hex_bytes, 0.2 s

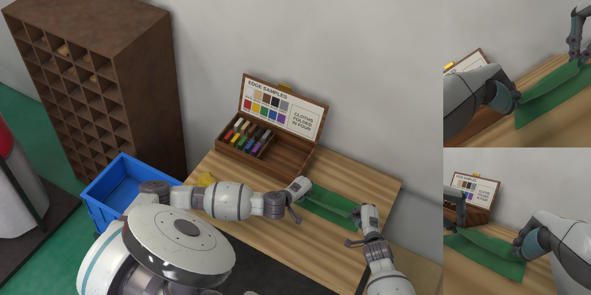R 513 1471 890, -13 79 59, 34 -53 78, 0, tips 20 48 154, 31 60 154, 7 61 154. L 333 1480 993, 32 88 35, -55 47 -69, 0, tips 17 -49 153, 31 -58 153, 4 -62 155. Base. Camera 1524, 0 77 64, 100 1 0

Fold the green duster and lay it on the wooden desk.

80A7CD8067E57E97E7FFF80080080080080080080080080080782680A837800802FFF800800800800800800800800800800800800
